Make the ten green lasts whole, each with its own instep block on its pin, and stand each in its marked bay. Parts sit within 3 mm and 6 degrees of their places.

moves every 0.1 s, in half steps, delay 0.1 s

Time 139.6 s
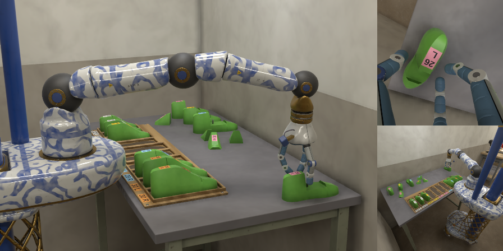C516 R575636602497600506464494593051t500434647i515509647m485509647e497563600

R502530498
R502512498
R500504500
hold
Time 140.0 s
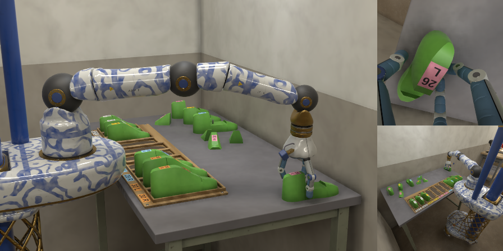C516 R576644601497600506464494593051t500434647i515509647m485509647e497568600

hold
Rt500515500
Rt500527500
Rt500516504
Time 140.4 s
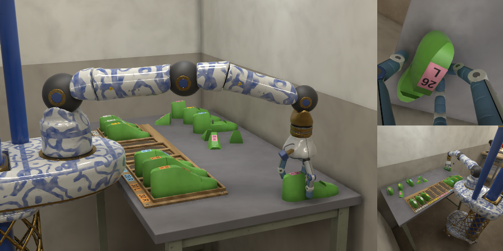C516 R576644601497600506464494593046t500443647i515509647m485509647e497568600

Rt500523499
Rt500528495i500497499m501497499
Rt500529492i500495498m502493497
Ri500490497m502487496
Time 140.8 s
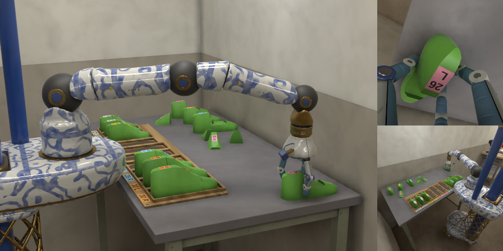C516 R576644601498600506464494593041t500456649i515514648m485515648e497568600

Ri499485495m503483494
Ri496483495m506482494
Ri494482494m508481493
hold
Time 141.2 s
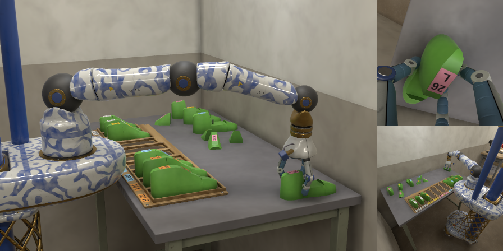C516 R576644601497600506464494593041t500457648i516514647m486515647e497568600

hold
hold
hold
R500498498
hold
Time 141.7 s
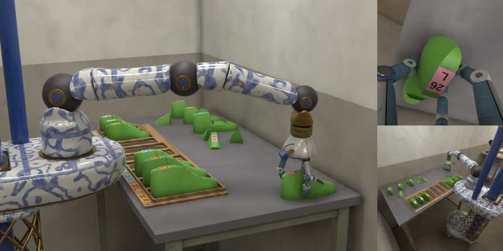C516 R576644601497600506464494593040t500456648i516512647m486514646e497568600

hold
hold
R488470501
R470438499
R442406498
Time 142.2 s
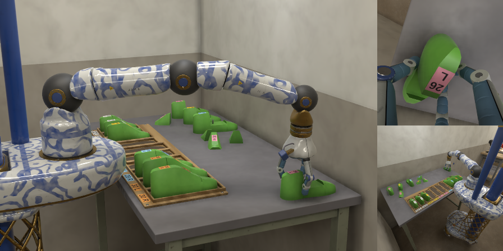C516 R574640601497600506464494593040t500456648i516512646m486514646e495557599

R416390497e434334499
R398402495
R388428494500500500500
R386462496
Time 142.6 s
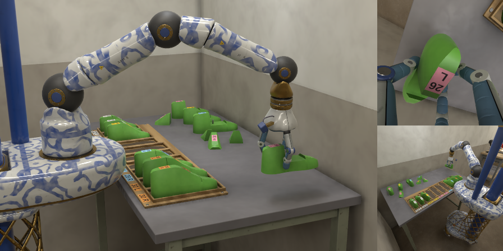C516 R558622601498600506464494593040t500456648i516512646m486514646e484531599

R384484496
R384496496
R384498494
R384498494
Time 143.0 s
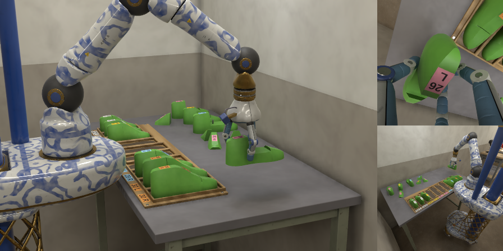C516 R530618600499600506464494593040t500456648i516512646m486514646e462509598

R386496496
R386496496
R386496494500502502500
R394498495
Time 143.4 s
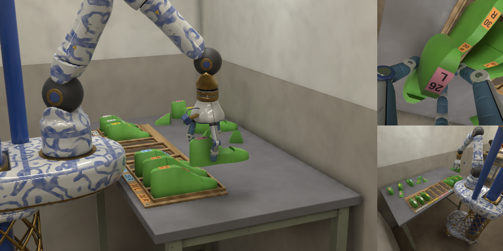C516 R505618598499600506465494593040t500456648i516512646m486514646e445499599

R406498496
R432498497
R458498498
R482498498
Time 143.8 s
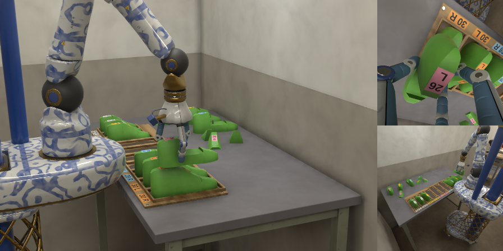C516 R487618598499600506465494594040t500456648i516512646m486514646e434496601

hold
R500498500
hold
hold
